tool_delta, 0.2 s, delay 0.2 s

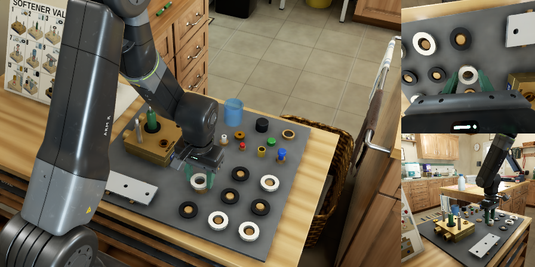R -7 803 641, 0 100 0, -90 0 44, 46. Base. Camera 1677, 0 71 71, 100 1 0

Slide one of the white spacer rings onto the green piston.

R473555440500500500494
